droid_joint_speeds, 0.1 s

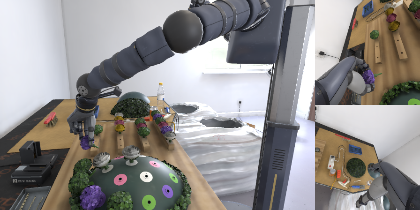R joints 68 77 -28 114 81 -98 30, 456 -393 604, 0 0 -100, 100 0 0, 96, tips 15 -12 123, 21 106 124, 4 106 125, -13 107 122, -28 104 102. L joints 54 63 -80 67 103 -37 -39, 547 468 171, -9 9 -99, -87 48 12, 37, tips 15 -18 124, 24 -69 125, 7 -71 125, -10 -42 57, -22 -41 51. Torso joints 837. Base. Camera 71 1004 471, 36 -90 -24, -93 -37 1

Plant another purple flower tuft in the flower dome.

[0.00, 0.01, 0.00, 0.01, 0.01, 0.00, 0.00, 0.00, 0.000, 0.000, 0.000, 0.000, 0.000, 0.000, 0.000, 0.000, 0.000, 0.000, 0.000, 0.000, 0.000, 0.000, 0.000, 0.16, 0.08, -0.11, 0.25, -0.47, -0.18, -0.12, 0.78, 0.000, 0.000, 0.000, 0.000, 0.000, 0.000, 0.000, 0.000, 0.000, 0.000, 0.000, 0.000, 0.000, 0.000, 0.000, 0.000, 0.000, 0.000, 0.00]
